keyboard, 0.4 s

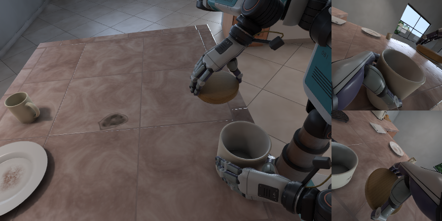R 112 414 485, 0 100 0, -95 0 -30, 93, tips 15 -20 117, 22 114 113, 4 116 116, -12 113 115, -28 105 96. L 158 513 309, -5 46 89, 100 0 5, 93, tips 15 17 119, 21 -111 115, 4 -110 121, -12 -105 120, -28 -99 99. Camera 588, -6 72 70, 100 8 0

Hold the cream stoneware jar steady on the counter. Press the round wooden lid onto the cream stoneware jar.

R> d25 r12 s85 thumb -1 3 1 index -1 -2 1 middle -1 -1 1 ring 0 -3 0
